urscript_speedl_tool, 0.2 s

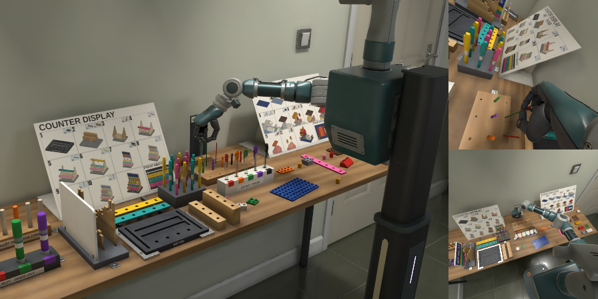R -43 668 1741, 3 100 2, -97 3 -25, 0, tips 18 38 107, 19 52 108, 7 43 71, -10 40 63, -22 39 57. Base. Camera 785, 1 37 93, 100 -4 0

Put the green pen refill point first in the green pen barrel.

speedl(in_tool([0.001, 0.001, -0.068, 0.00, 0.00, 0.00]), a=5)
rq_move(255)
set_thumb([0.000, 0.000, 0.000])
set_index([0.000, 0.000, 0.000])
set_middle([0.000, 0.000, 0.000])
set_ring([0.000, 0.000, 0.000])
set_little([0.000, 0.000, 0.000])
set_base([0.000, 0.000, 0.00])
